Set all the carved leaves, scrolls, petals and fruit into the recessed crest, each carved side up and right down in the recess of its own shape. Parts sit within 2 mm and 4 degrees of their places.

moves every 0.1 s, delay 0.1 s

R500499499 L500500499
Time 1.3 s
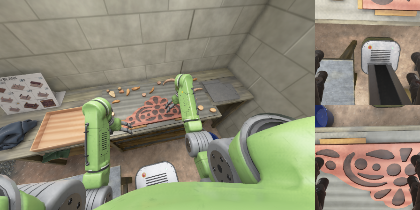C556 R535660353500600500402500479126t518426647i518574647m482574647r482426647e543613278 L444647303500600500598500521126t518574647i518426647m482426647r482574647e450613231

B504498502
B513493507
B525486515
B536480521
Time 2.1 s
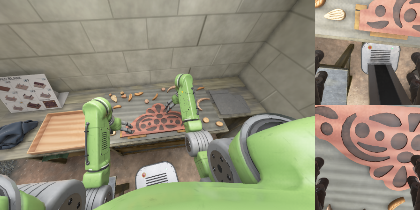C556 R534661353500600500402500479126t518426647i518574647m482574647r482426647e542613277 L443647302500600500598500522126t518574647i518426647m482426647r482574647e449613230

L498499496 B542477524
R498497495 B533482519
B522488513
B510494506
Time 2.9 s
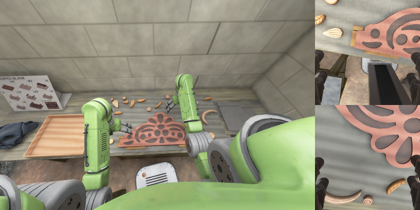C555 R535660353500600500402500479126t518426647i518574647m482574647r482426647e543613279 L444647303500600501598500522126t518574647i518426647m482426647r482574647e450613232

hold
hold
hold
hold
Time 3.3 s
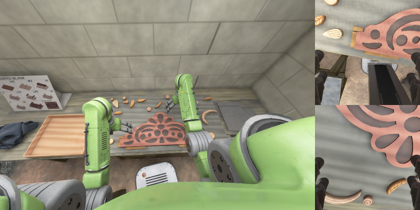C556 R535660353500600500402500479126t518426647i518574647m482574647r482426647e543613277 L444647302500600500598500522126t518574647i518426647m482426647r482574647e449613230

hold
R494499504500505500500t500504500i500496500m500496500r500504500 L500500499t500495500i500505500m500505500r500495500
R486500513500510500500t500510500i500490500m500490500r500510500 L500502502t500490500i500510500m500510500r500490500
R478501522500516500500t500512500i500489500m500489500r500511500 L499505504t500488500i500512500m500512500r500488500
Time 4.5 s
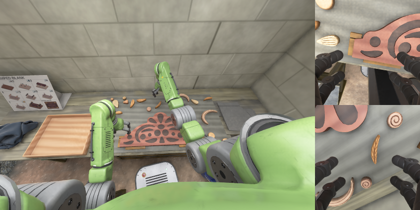C556 R506662381501600499415501553075t518451647i518542647m482542647r482458647e529609309 L443658307500600500598500522075t518549647i518458647m482458647r482542647e449620234

R494500506501506501500t500509500i500488500m500488500r500512500 L500503500t500491500i500512500m500512500r500488500
R498499502t500509500i500488500m500488500r500512500 Lt500491500i500512500m500512500r500488500
Rt500509500i500487500m500487500r500513500 L501500498t500491500i500505500m500505500r500495500
Rt500512499i500494499m500494499r500506499 Lt500488500i500506500m500506500r500494500
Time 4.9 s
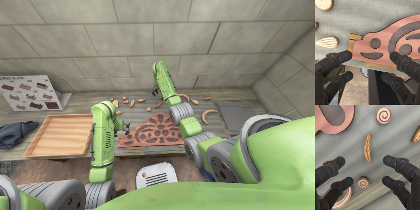C556 R504662383500600500418500558050t518462647i518528647m482528647r482472647e528609310 L443659307500600500598500522051t518538647i518471647m482471647r482529647e449619234

Rt500512499i500494499m500494499r500506499 Lt500488500
Rt500512500i500496500m500496500r500504500 Lt500498499i500506499m500506499r500494499
Rt500501500i500495499m500495499r500505499 Lt500495498i500511497m500511497r500489497
Rt500504499i500489498m500489498r500511498 Lt500498500i500502500m500502500r500498500
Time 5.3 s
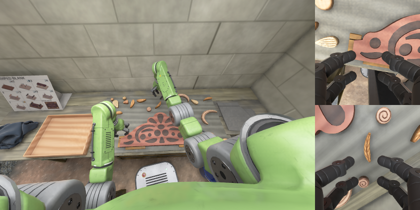C556 R504662383500600500418500558031t518475647i518522647m482522647r482478646e528609310 L443659307500600500598500522036t518529646i518478646m482478646r482522646e449619234

R501499498t500504500i500499500m500499500r500501500 Lt500493499i500505499m500505499r500495499
Rt500505499i500497499m500497499r500503499 Lt500500501i500495501m500495501r500505501
Rt500500501i500505501m500505501r500495501 Lt500499501
Rt500501501
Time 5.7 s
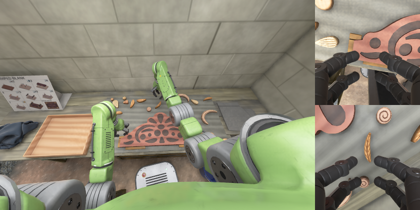C556 R504662383500600500418500558024t518478646i518518645m482518645r482482645e528609310 L443659307500600500598500522032t518526647i518477646m482477646r482523646e449620234

Rt500501501 L500499499t500499500
R500502499 L500501499
R500507499e500509501 L500507499e500507501
R501515499e500518501 L501515499e500516501
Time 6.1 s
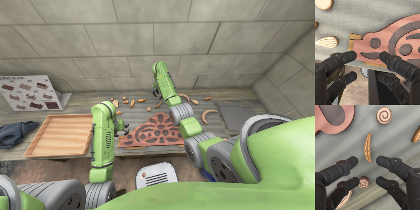C556 R504663383500600500418500558026t518479647i518521646m482521646r482479646e528609310 L443659307500600500598500521033t518525647i518476646m482476646r482524646e449620234

R501522499e500522500 L501522499e500522501
R500525499e500524500 L500526499e500525500
R500525499e500524500 L500526499e500525500
R500523499e500522500 L500523499e500523501
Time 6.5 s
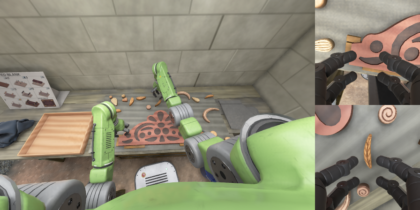C556 R504664383500600500418500558026t518479647i518521646m482521646r482479646e528610310 L443661307500600500598500521033t518525647i518476646m482476646r482524646e449620233

R500521499e500521500 L500521499e500522501
R500519499e500521501 L500519499e500521501
R501515499e500519501 L501515499e500518502
R501507499e500511501 L501508499e500510502
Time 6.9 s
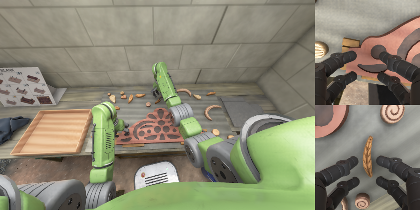C556 R504663383500600500418500558026t518479647i518521646m482521646r482479646e528610310 L443660307500600500598500522033t518525647i518476646m482476646r482524646e449620233

Le500504502
hold
hold
hold
R500506499
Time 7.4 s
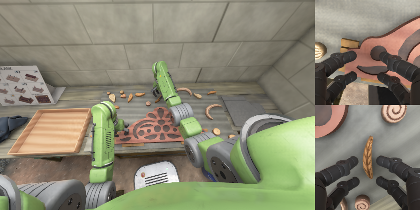C556 R504662383500600500418500558026t518479647i518521646m482521646r482479646e528610310 L444659307500600500598500522033t518525647i518476646m482476646r482524646e449620234

R500512500
R501514500500501500500
R501513499 L500499499
R500512499
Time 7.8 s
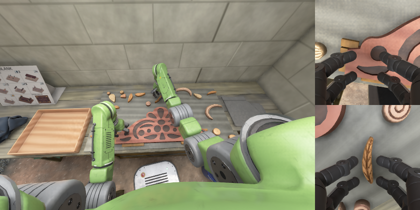C556 R504668383500600500419500558026t518479647i518521646m482521646r482479646e528612310 L444659307500600500598500522033t518525647i518476646m482476646r482524646e449620233

R500510499
R500507499
R501504499
hold
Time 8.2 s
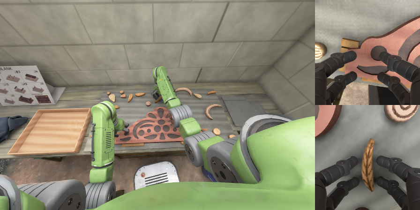C556 R504672383500600500419500558026t518479647i518521646m482521646r482479646e528613310 L443659307500600500598500522033t518525647i518476646m482476646r482524646e449620234

R500500499
hold
hold
R500500499t500504499i500498500m500498500r500502500
R501501499t500506499i500496500m500496500r500504500
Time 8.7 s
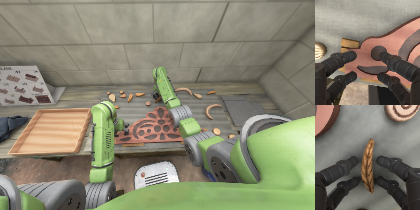C556 R504672383500600500419500558025t518480647i518521646m482521646r482479646e528613310 L443659307500600500598500522033t518525647i518476646m482476646r482524646e449620234

Rt500505500i500496500m500496500r500504500
Rt500504500i500496500m500496500r500504500
R500499499t500504500i500496500m500496500r500504500
Rt500505500i500496500m500496500r500504500
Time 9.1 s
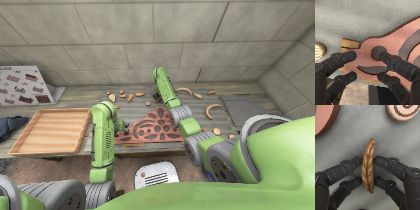C556 R504673383500600500419500558015t518486646i518517646m482517646r482484646e528614310 L443659307500600500598500522033t518525647i518476646m482476646r482524646e449620233

Rt500499500i500495500m500496500r500504500
Rt500501500i500499500m500499500r500501500
Rt500505497i500493497m500493497r500507497
R500498499t500511496i500488495m500487495r500513495
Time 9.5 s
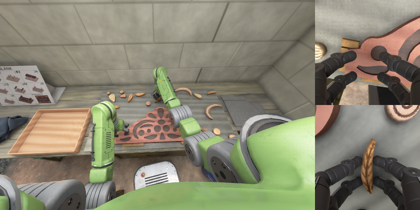C556 R504673383500600500419500558013t518486647i518515647m482515647r482485647e528614310 L443659307500600500598500522033t518525647i518476646m482476646r482524646e449620234

R500492499t500513495i500484493m500484493r500516493
R500484499
R501477499t500511495i500484493
R501475499
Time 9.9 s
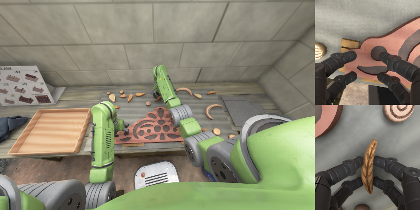C556 R504667383500600500419500558011t519488646i518515646m482514646r482486646e528612310 L443659307500600500598500522033t518525647i518476646m482476646r482524646e449620233

R501478499
R500484499
R500490499
R500494499
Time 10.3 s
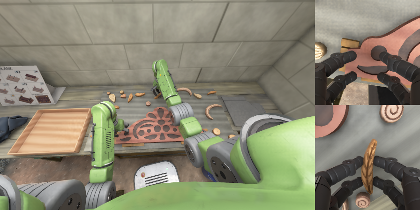C556 R504659383500600500419500558011t519488646i518515646m482514646r482486646e528609311 L443659307500600500598500522033t518525647i518476646m482476646r482524646e449620234

hold
R500498499
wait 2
B500500499
B500501492
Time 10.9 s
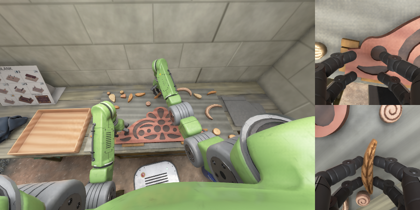C556 R504659383500600500419500558011t519488646i518515646m482514646r482486646e528608311 L443659307500600500598500522033t518525647i518476646m482476646r482524646e449620234

B500504479
R501499499 B500507464
B500510451
B500512441
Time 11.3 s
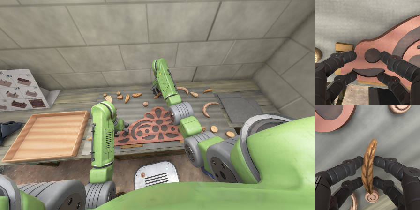C556 R504659383500600500419500558011t519488646i518515646m482514646r482486646e529608310 L443659307500600500598500522033t518525647i518476646m482476646r482524646e449620234

B501513434
B501513430
B500513430
B500512434
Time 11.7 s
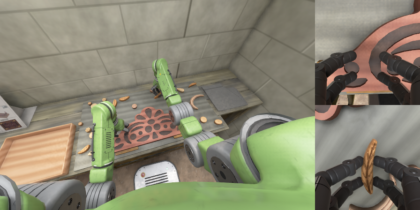C556 R504659383500600500419500558011t519488646i518515646m482514646r482486646e529608310 L444659307500600500598500522033t518525647i518476646m482476646r482524646e449620235

B501511441
B501509451
B500507463
B500505477
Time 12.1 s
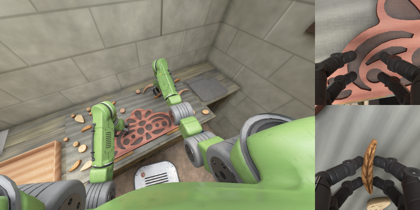C556 R504659383500600500419500558011t519488646i518515646m482514646r482486646e528608310 L444659307500600500598500522033t518525647i518476646m482476646r482524646e449620234

B500502491
hold
hold
hold
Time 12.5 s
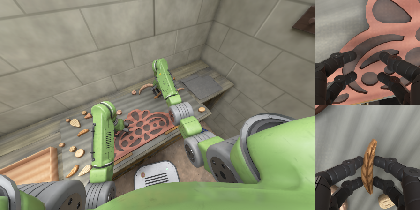C556 R504659383500600500419500558011t519488646i518515646m482514646r482486646e528608311 L444659307500600500598500522033t518525647i518476646m482476646r482524646e450620234

hold
hold
R499499495500495500500 L495500504500497500500t500504500i500496500m500496500r500504500
R499499491500488500500e500502498 L489500509500493500500e499496511
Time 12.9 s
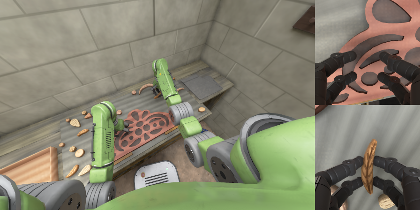C556 R504659383500600500418500558011t519488646i518515646m482514646r482486646e528608310 L443659307500600500598500522033t518525647i518475646m482475646r482525646e449620234

R498500487500481500500e500503497 L481499515500489500500e497495517
R497500483500476500500 L475499520500486500500
R496501478500471500500 L469500524501483500500
R495500476500467500500 L465500526501481501500
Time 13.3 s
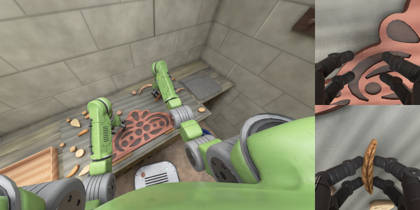C556 R503660377500600500404500529011t519488646i518515646m482514646r482486646e528612304 L434661315501600500592500540041t518529647i518472646m482472646r482528646e447620244

R495500475500464500500 L461500525500479501500
R496501475500464500500 L459500522501479500500
R496501476500465499500 L459500520501480501500
R496501476499465499500 L458500518501480501500
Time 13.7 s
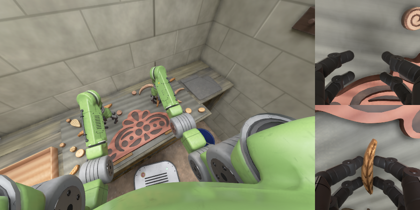C556 R501660366500600501403500476011t519488646i518515646m482514646r482486646e529613295 L416661326501600500575499566041t518529647i518472646m482472646r482528646e440619258

R496501476499465500500 L457501517501479501500
R495501475499465500500 L457501517501479501500
R496501475500465500500 L457500517501479501500
R496502476500464500500 L456500516500479501500
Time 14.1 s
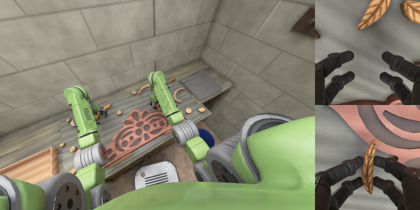C556 R498661356500600500429500430011t519488646i518515646m482514646r482486646e531614286 L397662334501600500551500586041t518529647i518472646m482472646r482528646e430618269

R496502476499464500500 L457501516501480501500
R496501476499465500500 L457501516501480501500
R496501475500465500500 L457501516501479501500
R496502476500465500500 L458501516501480501500
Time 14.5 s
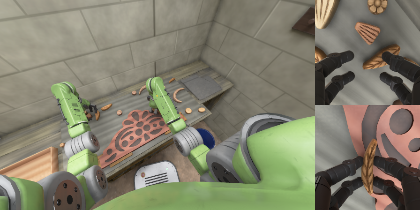C556 R497662346500600500476500403011t519488646i518515646m482514646r482486646e533613277 L378663341501600499522501598041t518529647i518472646m482472646r482528646e418613280

R497502478499468500500e504501487 L462501515501482501500
R497501481499473500500 L467500513501484501500
R498501485500479500500 L475500510501487501500
R499500489500484500500 L481498507501490501500
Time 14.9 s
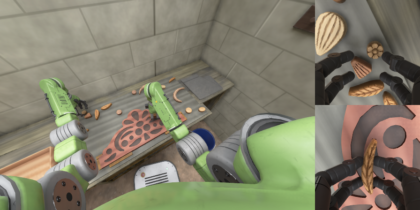C556 R495661337500600500522500402011t519488646i518515646m482514646r482486646e536612271 L362662348501600499496501600041t518529647i518472646m482472646r482528646e408604288

R500501491499489500500 L489499504501494501500
R501500494499494500500 L494499503501496501500
R501500497500498500500 L498500501
hold
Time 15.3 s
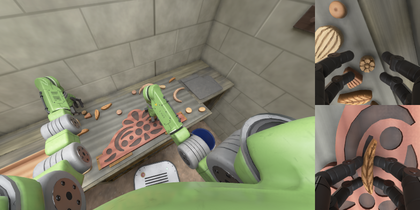C556 R494661334500600500535500406011t519488646i518515646m482514646r482486646e536612270 L357662350501600500487500599041t518529647i518472646m482472646r482528646e405601290

R501500500500500500500
hold
hold
R501499499
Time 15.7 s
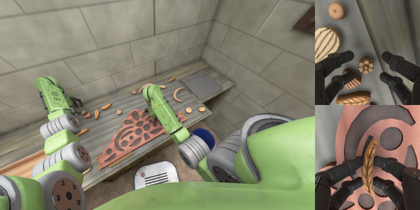C556 R494661334500600500536500407011t519488646i518515646m482514646r482486646e536612270 L356662350500600500487500599041t518529647i518472646m482472646r482528646e405601289

L502498499
hold
hold
Re499507502 L502499498e500498501
Le500495500
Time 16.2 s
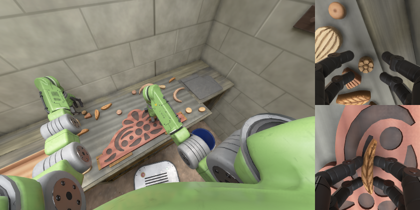C556 R494661334500600500535500406011t519488646i518515646m482514646r482486646e536613270 L357662350500600500487500599041t518529647i518472646m482472646r482528646e405601289

hold
R502502499500498500500 L501501499
R502506499500496500500 L503507498
R502508500500495500500 L503511498
